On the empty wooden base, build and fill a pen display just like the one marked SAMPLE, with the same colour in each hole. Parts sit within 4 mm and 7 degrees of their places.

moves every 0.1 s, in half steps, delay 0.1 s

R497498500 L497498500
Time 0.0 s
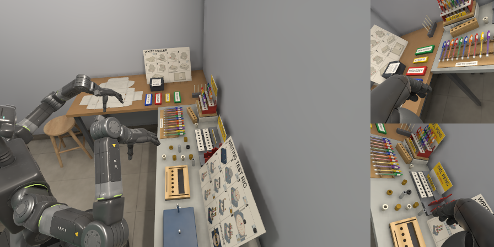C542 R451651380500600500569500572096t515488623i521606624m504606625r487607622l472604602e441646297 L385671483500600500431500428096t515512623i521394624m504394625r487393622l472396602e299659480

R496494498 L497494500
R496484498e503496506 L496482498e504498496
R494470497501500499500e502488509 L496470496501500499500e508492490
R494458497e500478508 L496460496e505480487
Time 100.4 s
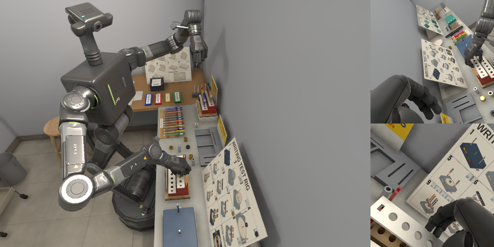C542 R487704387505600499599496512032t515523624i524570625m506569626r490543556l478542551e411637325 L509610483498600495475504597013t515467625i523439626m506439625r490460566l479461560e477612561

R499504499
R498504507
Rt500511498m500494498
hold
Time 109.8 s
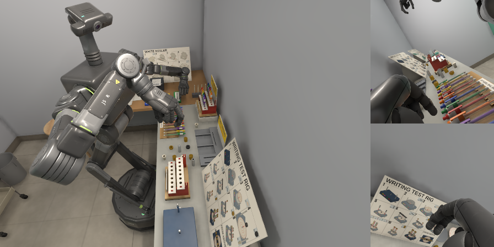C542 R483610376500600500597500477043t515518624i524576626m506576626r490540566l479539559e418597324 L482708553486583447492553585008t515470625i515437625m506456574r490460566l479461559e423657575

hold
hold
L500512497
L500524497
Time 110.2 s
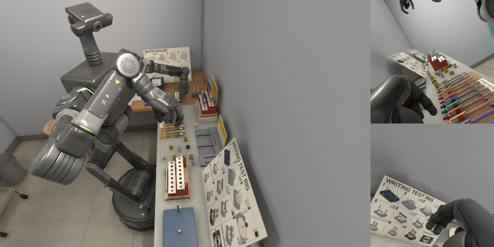C542 R483610376500600500597500477043t515518624i524576626m506576626r490540566l479539559e419597324 L482708553486583447492553585008t515470625i515437625m506456574r490460566l479461559e424654576

L500528497e512508492
L499524499
L499514499
L500504497
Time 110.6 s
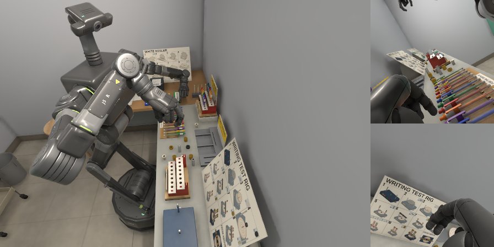C542 R483610376500600500597500477043t515518624i524576626m506576626r490540566l479539559e419597324 L482714553486583446492553584008t515470625i515437625m506456574r490460566l479461559e426656575

hold
hold
L499514496
L498532489501500501500
L496542484
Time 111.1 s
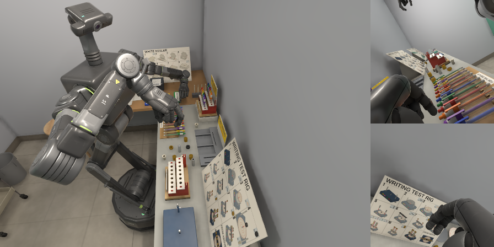C542 R483610376500600500597500477043t515518624i524576626m506576626r490540566l479539559e419597324 L482715552486583447492553585008t515470625i515437625m506456574r490460566l479461559e427657574

L495540483
L495534483
L496526484
L498514491
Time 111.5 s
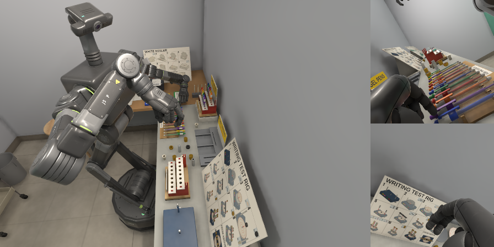C542 R483610376500600500597500477043t515518624i524576626m506576626r490540566l479539559e419597324 L481724549485583447491553585008t515470625i515437625m506456574r490460566l479461559e428661570

hold
hold
Lt500495500i500503500
Lt499493500i500505500
hold
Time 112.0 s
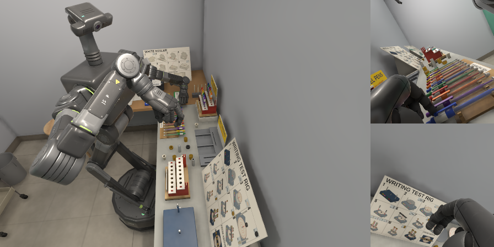C542 R483610376500600500597500477043t515518624i524576626m506576626r490540566l479539559e419597324 L481726548485583447491552585007t515469625i515438625m506456574r490460566l479461559e428662570

Lt500496500i501503500
Lt500498499i500502499m500500499r500500499
Ll500500499
L500498497503502500500
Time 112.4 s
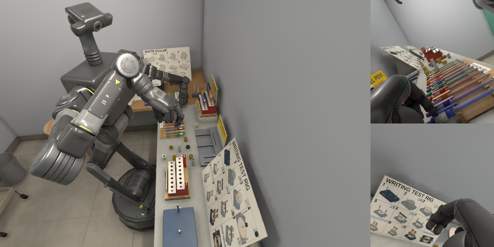C542 R483610376500600500597500477043t515518624i524576626m506576626r490540566l479539559e419597324 L481726548485583447491552585002t515465625i516440626m506456574r490460566l479461559e428662570

L500492497506504500500t501498499m500500499r500500499
L497486497507506499500
L497480497511506498500
L497480497511508498500
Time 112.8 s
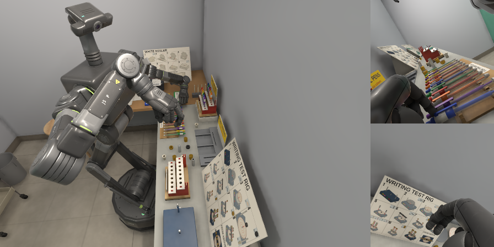C542 R483610376500600500597500477043t515518624i524576626m506576626r490540566l479539559e419597324 L480725548484585450494550587003t515466624i516440625m506456573r490460565l478461559e427661571

L497478497513508499500
L497478497513508499500
L496476496513508499500
L492476494516508499500e488468522
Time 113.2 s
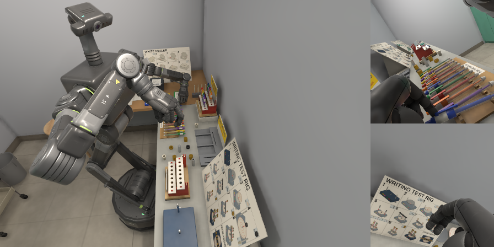C542 R483610376500600500597500477043t515518624i524576626m506576626r490540566l479539559e419597324 L480721548482590459499541591003t515466624i516440625m506456573r490460565l478461559e425657574

L489474494518506499500e485462525
L489472494518504499500e482460525
L489476494514504501500
L492480494511502501500
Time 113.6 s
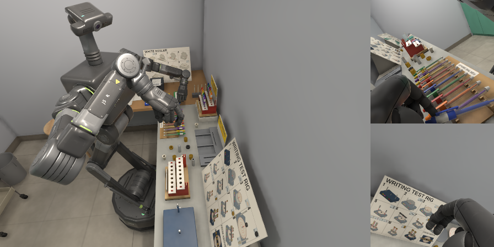C542 R483610376500600500597500477043t515518624i524576626m506576626r490540566l479539559e419597324 L478716548481594471504530595002t515465624i516440625m506456573r490460565l478461559e422650579

L496488496507502499500
L499494499
L500498500500500500500
hold
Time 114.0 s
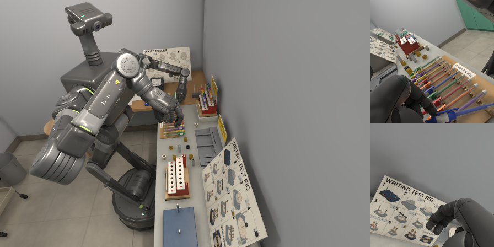C542 R483610376500600500597500477043t515518624i524576626m506576626r490540566l479539559e418597324 L477714547481595477505524597002t515465624i516440625m506456573r490460565l478461559e420646581

L500494497t500496499i501503499
L500478497t500492498i501507498m500500498r500499498l501499498
L499458499t501488496i502511496m500500497r500500497
L493438498500502500500m500500497r500500497l501499497
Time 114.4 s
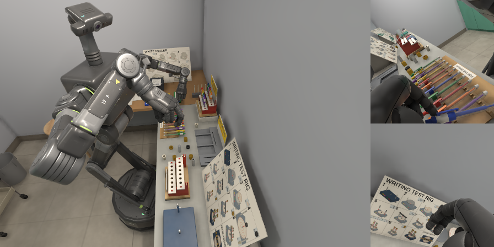C542 R483610376500600500597500477043t515518624i524576626m506576626r490540566l479539559e419597324 L477712547481595477505525597002t515465624i516441625m506456572r490460564l478461558e420646581

L485426495501506499500m500500497r500500497
L464418490503512497500m500500497r500500497l500500498
L450414481504516496500m500500497l500500498
L457422456502518493500m500500497r500499497l500500498
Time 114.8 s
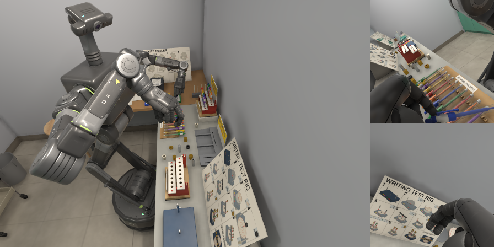C542 R483610376500600500597500477043t515518624i524576626m506576626r490540566l479539559e419597324 L473698547481596479509523597000t515464624i516441625m506456568r490460560l479460555e414640584

L474436427501516489500e482494501
L496456404498512489500m500500497r500499498l500499498e508494503
L512474394496508487500e531492504
L522482391495508486500m500499498r500499499
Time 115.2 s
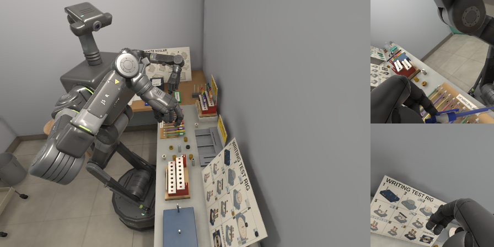C542 R482610376500600500597500477043t515518624i524576626m506576626r490540566l479539559e418597324 L467684534487597482522521595000t515464624i516441625m507456565r490459557l478459552e410638584

L524482389494508484500
L524482389494506484500
L522482393492506485500m500500499r499499499l500499499e582454504
L517486412494506487500
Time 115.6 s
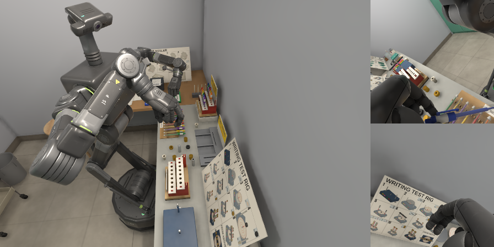C542 R483610376500600499597500477043t515518624i524576626m506576626r490540566l479539559e419597324 L472681511496598480529520593001t515464624i516441625m507455563r490458557l478459551e422635585

L513490434496502490500
L512490445495502491500e543496491
L514490447495502491500e528552480
L518490427495504488500e532608458
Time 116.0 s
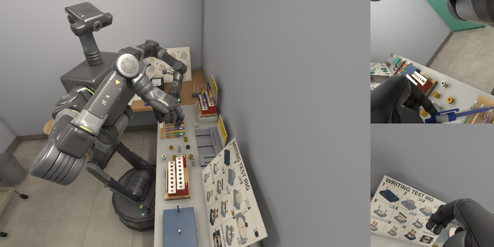C542 R483610376500600500597500477043t515518624i524576626m506576626r490540566l479539559e418597324 L475678496502597478534520592001t515464624i516441625m507455562r490457556l478458551e436626585

L520486403495504486500e551620437
L522482391495506486500
L522482391495506486500
L522480391496506484500
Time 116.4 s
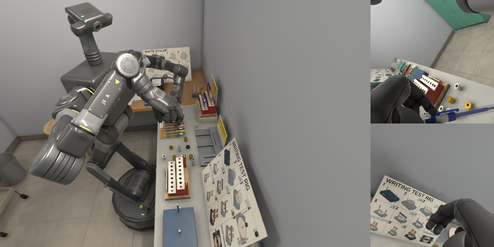C542 R483610376500600499597500477043t515518624i524576626m506576626r490540566l479539559e419597324 L479676478510596474539520590001t515464624i516441625m507455562r490457556l478458551e446649573

L521482392495506483500
L519482393494508484500
L518482395494508484500
L519482393494506484500
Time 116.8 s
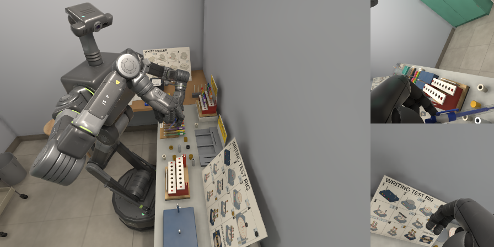C542 R483610376500600500597500477043t515518624i524576626m506576626r490540566l479539559e419597324 L485673455519594471546518587001t515464624i516441625m507455562r490457556l478458551e462660553

L519482393494506484500
L516482393494508481500
L513484396493508477500
L502486404490506471500
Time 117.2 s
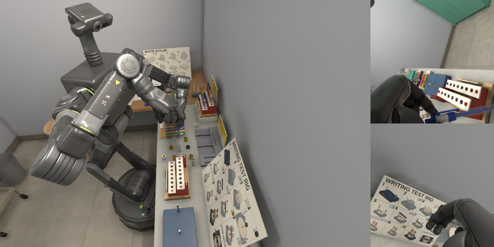C542 R483610376500600500597500477043t515518624i524576626m506576626r490540566l479539559e419597324 L489669432528590467552515584001t515464624i516441625m507455562r490457556l478458551e473664532

L493490415489506467500
L482492433486508464500
L475496449486506464500e484522468
L473502462486506464500e477526478
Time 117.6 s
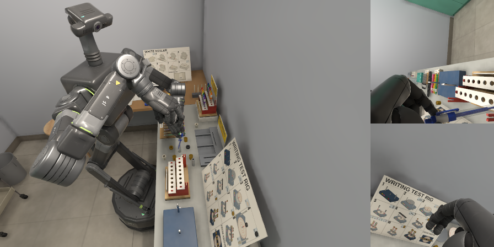C542 R483610375500600500597500477043t515518624i524576626m506576626r490540566l479539559e419597324 L489667413545580459559508580001t515464624i516441625m507455562r490457556l478458551e476665517

L476508468487504468500
L484518479491504478500
L492530494496502490500
L499524501
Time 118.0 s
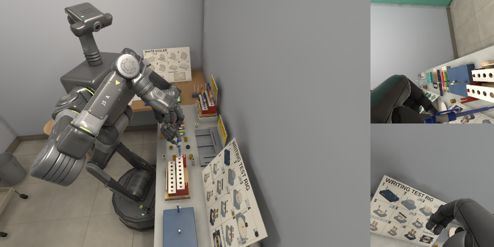C542 R483610376500600500597500477043t515518624i524576626m506576626r490540566l479539559e419597324 L485668405559565452563501578001t515464624i516441625m507455562r490457556l478458551e472670514

L500510503
hold
hold
hold
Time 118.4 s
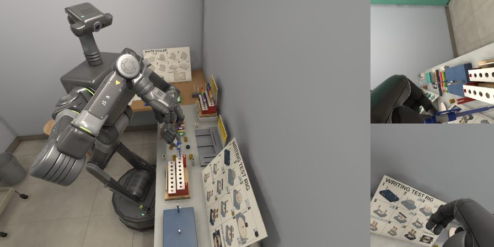C542 R483610376500600500597500477043t515518624i524576626m506576626r490540566l479539559e419597324 L485671405560564452563500578001t515464624i516441625m507455562r490457556l478458551e470671515

hold
L498498504
L498498507
hold
hold
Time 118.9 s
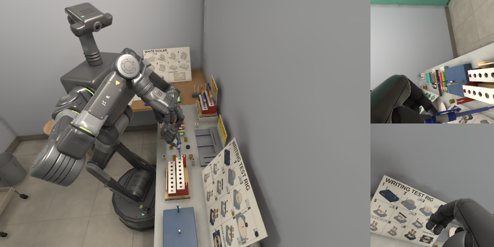C542 R483610376500600500597500477043t515518624i524576626m506576626r490540566l479539559e419597324 L485671405560564452563500578001t515464624i516441625m507455562r490457556l478458551e470671515

hold
L497500503497504503500
L496504504496508504500t502490497
L497508506496506504500
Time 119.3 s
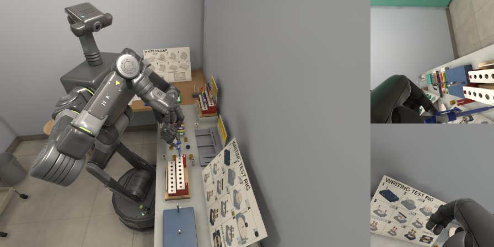C542 R483610376500600500597500477043t515518624i524576626m506576626r490540566l479539559e419597324 L485672405558564450564502577001t515464624i516441625m507455562r490457556l478458551e470671516

L497512506497504503500
L498514504
L500514503
L499514501
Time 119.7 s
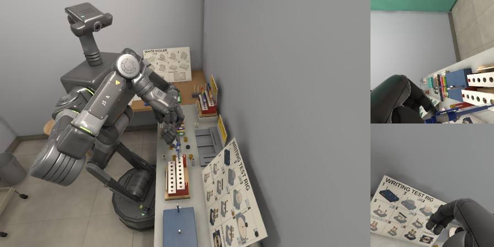C542 R483610376500600500597500477043t515518624i524576626m506576626r490540566l479539559e419597324 L485674405556564447566504575001t516464624i516441625m507455562r490457556l478458551e469671518

L499512501
L497508503
hold
hold
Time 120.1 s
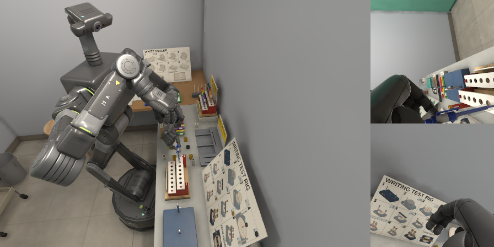C542 R483610376500600500597500477043t515518624i524576626m506576626r490540566l479539559e419597324 L484677405556564447566504575001t516464624i516441625m507455562r490457556l478458551e468672519

L500496503
L500500503
L500514503
L500532503
L500542503
L500540503
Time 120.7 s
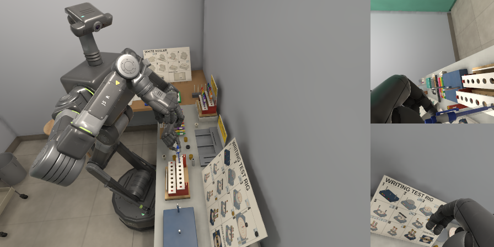C542 R483610376500600500597500477043t515518624i524576626m506576626r490540566l479539559e418597324 L485680405555564447566504575001t516464624i516441625m507455562r490457556l478458551e467673520

L497534503
L500524503
L500518503
L500516503
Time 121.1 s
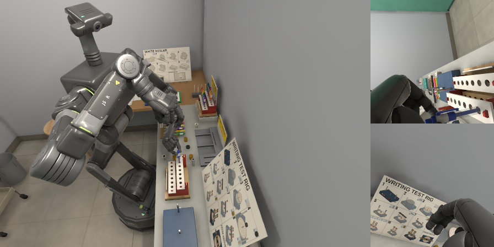C542 R483610376500600500597500477043t515518624i524576626m506576626r490540566l479539559e418597324 L485688405556564447566504575001t516464624i516441625m507455562r490457556l478458551e465675521

hold
hold
L497498503
hold
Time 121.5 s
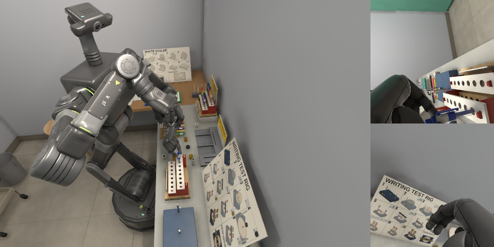C542 R483610376500600500597500477043t515518624i524576626m506576626r490540566l479539559e419597324 L485690405556564447566504575001t516464624i516441625m507455562r490457556l478458551e464675522

Lt501492498i501508498
Lt500497499i500503499
Lt500501500i500499500
Lt500501500i500499500
